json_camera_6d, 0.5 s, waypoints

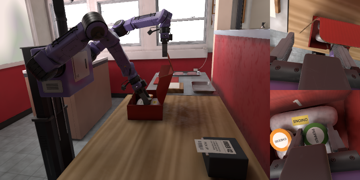R 72 58 1073, 54 83 17, -15 30 -94, 55. L 182 -220 1142, 5 96 29, -15 29 -94, 94. Base. Camera 1264, -6 -96 -29
{"right": {"position": [0.072, 0.058, 1.073], "rotation": [0.831, -0.479, -0.284, -0.152, 0.296, -0.943], "gripper": 0.055}, "left": {"position": [0.182, -0.220, 1.142], "rotation": [0.987, -0.009, -0.159, -0.149, 0.291, -0.945], "gripper": 0.094}, "base": [0.000, 0.000, 0.000]}

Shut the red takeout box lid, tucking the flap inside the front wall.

{"right": {"position": [0.073, 0.067, 1.075], "rotation": [0.831, -0.478, -0.283, -0.153, 0.294, -0.944], "gripper": 0.052}, "left": {"position": [0.182, -0.220, 1.142], "rotation": [0.987, -0.009, -0.158, -0.149, 0.291, -0.945], "gripper": 0.094}, "base": [0.000, 0.000, 0.000]}
